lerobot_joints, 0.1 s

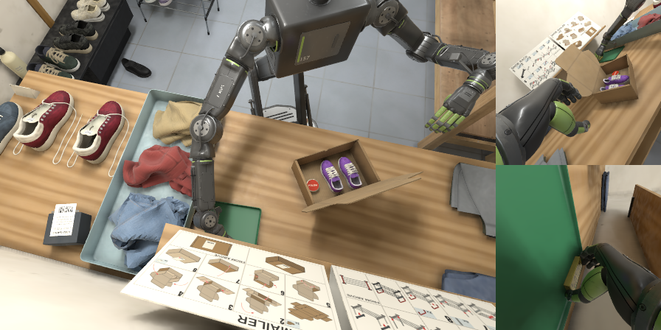R joints 56 46 -64 35 133 -35 -131, 664 -478 20, 64 -30 -71, 44 90 2, 68, tips 15 6 124, 21 92 126, 4 88 125, -12 84 122, -28 86 110. L joints 14 49 17 107 101 -85 -42, 422 307 233, 20 -36 -91, -45 79 -41, 49, tips 15 -15 124, 21 -79 125, 4 -79 125, -12 -80 121, -27 -81 109. Torso joints 432. Base. Camera 685 -418 1078, -33 9 -94, 29 96 -1
{"right_j1.pos": 56.0, "right_j2.pos": 45.6, "right_j3.pos": -63.8, "right_j4.pos": 34.8, "right_j5.pos": 132.9, "right_j6.pos": -35.1, "right_j7.pos": -130.8, "right_grip.pos": 71, "right_thumb_x.pos": 15.3, "right_thumb_y.pos": 6.3, "right_thumb_z.pos": 124.4, "right_index_x.pos": 20.8, "right_index_y.pos": 91.8, "right_index_z.pos": 125.5, "right_middle_x.pos": 3.7, "right_middle_y.pos": 87.5, "right_middle_z.pos": 125.2, "right_ring_x.pos": -12.3, "right_ring_y.pos": 84.5, "right_ring_z.pos": 121.9, "right_little_x.pos": -27.9, "right_little_y.pos": 86.4, "right_little_z.pos": 109.6, "left_j1.pos": 14.1, "left_j2.pos": 49.1, "left_j3.pos": 17.0, "left_j4.pos": 107.3, "left_j5.pos": 100.7, "left_j6.pos": -85.4, "left_j7.pos": -41.6, "left_grip.pos": 52, "left_thumb_x.pos": 15.5, "left_thumb_y.pos": -14.7, "left_thumb_z.pos": 124.4, "left_index_x.pos": 21.1, "left_index_y.pos": -79.2, "left_index_z.pos": 125.2, "left_middle_x.pos": 4.2, "left_middle_y.pos": -79.0, "left_middle_z.pos": 125.0, "left_ring_x.pos": -12.5, "left_ring_y.pos": -79.5, "left_ring_z.pos": 121.5, "left_little_x.pos": -27.3, "left_little_y.pos": -81.5, "left_little_z.pos": 108.9, "t1.pos": 431.8, "forward.pos": 0.0, "left.pos": 0.0, "turn_left.pos": 0.0}

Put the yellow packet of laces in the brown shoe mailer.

{"right_j1.pos": 56.1, "right_j2.pos": 46.1, "right_j3.pos": -64.3, "right_j4.pos": 35.8, "right_j5.pos": 132.4, "right_j6.pos": -34.7, "right_j7.pos": -129.9, "right_grip.pos": 56, "right_thumb_x.pos": 15.2, "right_thumb_y.pos": 13.8, "right_thumb_z.pos": 124.7, "right_index_x.pos": 20.8, "right_index_y.pos": 84.6, "right_index_z.pos": 126.0, "right_middle_x.pos": 4.4, "right_middle_y.pos": 85.6, "right_middle_z.pos": 125.2, "right_ring_x.pos": -12.4, "right_ring_y.pos": 84.2, "right_ring_z.pos": 121.9, "right_little_x.pos": -28.0, "right_little_y.pos": 86.5, "right_little_z.pos": 109.5, "left_j1.pos": 14.1, "left_j2.pos": 49.1, "left_j3.pos": 17.0, "left_j4.pos": 107.4, "left_j5.pos": 100.7, "left_j6.pos": -85.4, "left_j7.pos": -41.6, "left_grip.pos": 51, "left_thumb_x.pos": 15.5, "left_thumb_y.pos": -14.8, "left_thumb_z.pos": 124.4, "left_index_x.pos": 21.3, "left_index_y.pos": -78.9, "left_index_z.pos": 125.2, "left_middle_x.pos": 4.3, "left_middle_y.pos": -78.9, "left_middle_z.pos": 124.8, "left_ring_x.pos": -12.5, "left_ring_y.pos": -79.9, "left_ring_z.pos": 121.5, "left_little_x.pos": -27.1, "left_little_y.pos": -80.7, "left_little_z.pos": 109.1, "t1.pos": 431.8, "forward.pos": 0.0, "left.pos": 0.0, "turn_left.pos": 0.0}
